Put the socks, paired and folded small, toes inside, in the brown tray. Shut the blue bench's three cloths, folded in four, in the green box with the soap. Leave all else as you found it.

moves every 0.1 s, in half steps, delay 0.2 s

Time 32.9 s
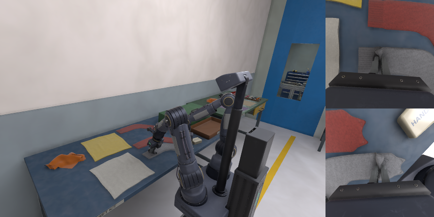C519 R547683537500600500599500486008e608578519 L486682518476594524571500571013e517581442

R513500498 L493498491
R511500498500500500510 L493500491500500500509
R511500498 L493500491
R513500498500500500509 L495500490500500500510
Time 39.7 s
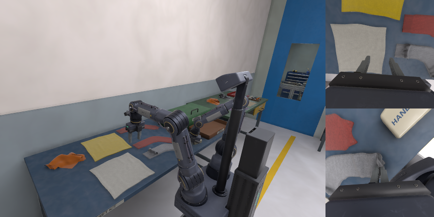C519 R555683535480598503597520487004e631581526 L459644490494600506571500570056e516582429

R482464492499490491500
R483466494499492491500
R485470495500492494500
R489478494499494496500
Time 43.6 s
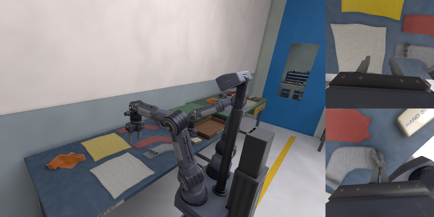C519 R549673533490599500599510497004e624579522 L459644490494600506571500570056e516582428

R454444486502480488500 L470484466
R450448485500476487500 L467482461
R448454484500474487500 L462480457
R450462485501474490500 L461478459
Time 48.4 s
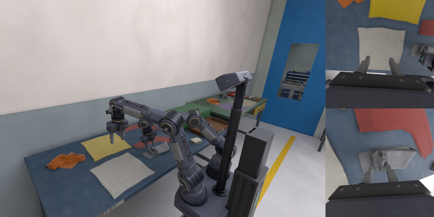C519 R486670514522595521569470566038e551606501 L438634469494600506571500570056e511583430

R530494523487510514500
R541502535486512516500
R552504546485514520503
R562504553486514521500e580448539
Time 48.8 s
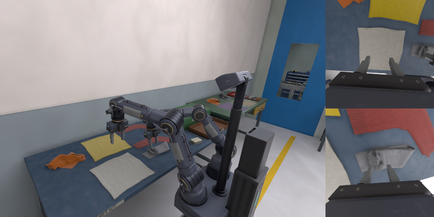C519 R491667518513599511576483563042e559597506 L438634469494600506571500570056e511583430

R567504557486514521500e584454538
R566506553486512521500
R562506552487512519503
R554506546488510515500
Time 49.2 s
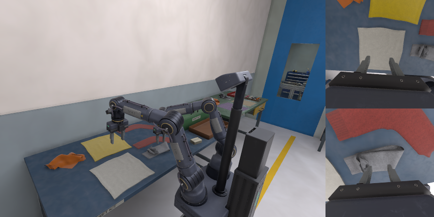C519 R503668529499600500583501556045e575587514 L438634469494600506571500570056e511583430

R544504537492508512500
R526502522
hold
hold
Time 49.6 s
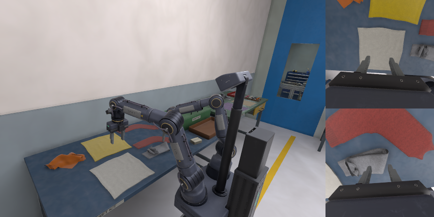C519 R513669538488599493586514550048e589582521 L438634469494600506571500570056e511583430

hold
R504508501500496500500
R506518502499490502500
R508528503499486502500
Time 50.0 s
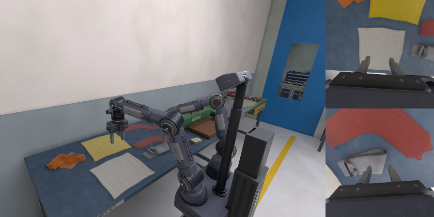C519 R513670538488599493586514550048e590582522 L438634469494600506571500570056e511583430

R508530503499486502500
R506528502497490501500
R506526502497492501500
R504524501
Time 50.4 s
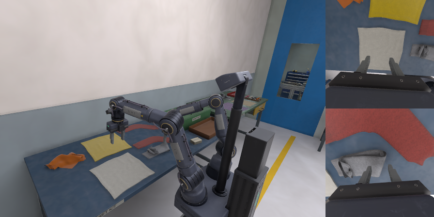C519 R514675539488599492581515557048e589582524 L438634469494600506571500570056e511583430

R503522499
R503522499
R502520501
R502514501
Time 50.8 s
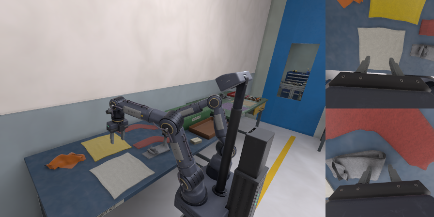C519 R515680539488599490579516559048e587583525 L438634469494600506571500570056e511583430

R502510501
hold
hold
hold
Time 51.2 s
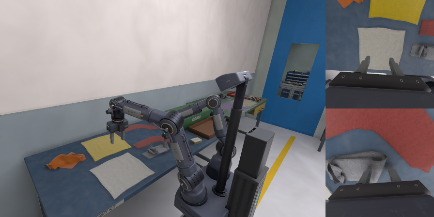C519 R515683539487599490579516559048e586584525 L438634469494600506571500570056e511583430

hold
R499502497499500502495
R497502497499500502490
R496502494499500504500
R494502494496500505484
R494502494495498507500
R499502497495500507494
R498502495495500507500
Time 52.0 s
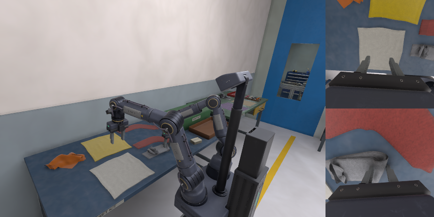C519 R514683538486598489579518559032e586584526 L438634469494600506571500570056e511583430

R499502496496500505495
R496502494497500503500
R498502495497500501495
R496504494
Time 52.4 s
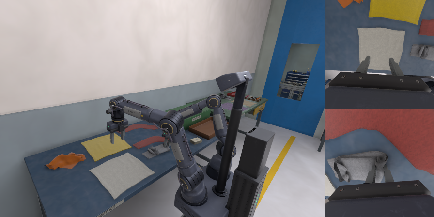C519 R513683538481597486578523559022e587584527 L438634469494600506571500570056e511583430

R498504495500500500494
R498504495
R499506497500500500494
R499506497500500500494
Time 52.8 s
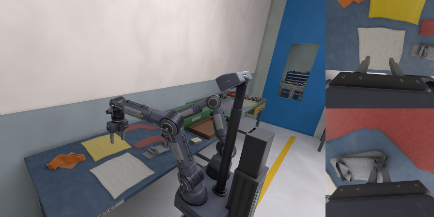C519 R511683537480597485577525558012e587584527 L438634469494600506571500570056e511583430

hold
hold
hold
hold
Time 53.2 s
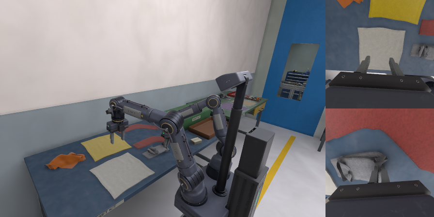C519 R511683537480597485577525558007e586584527 L438634469494600506571500570056e511583430

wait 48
R498486493501500496500
R493462489504498495500
R489440488505498493500
R489428488505498493500
R491422488506496494500
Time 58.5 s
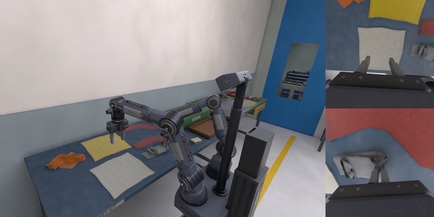C519 R510678535483598487577522559007e587584526 L438634469494600506571500570056e511583430

R491418488506496494500
R494420494507496492500
R498420495507496492500
R503424499506494494500
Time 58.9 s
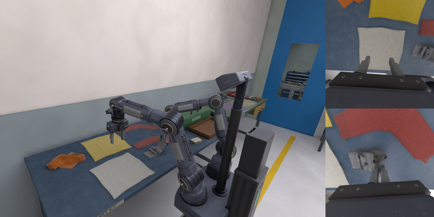C519 R507662533488599490577516562007e588583522 L438634469494600506571500570056e511583430

R508424503505494493500
R513424507505492493500
R516424510507492492500
R519426511506492494500
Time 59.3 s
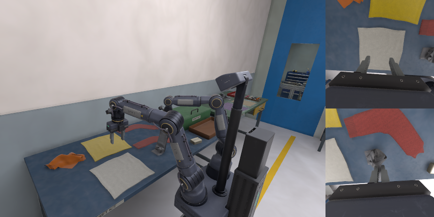C519 R507648533492600494575510565007e588582521 L438634469494600506571500570056e511583430

R523432514506494494500
R528440516506494494500
R531450519
R540462525504498495500
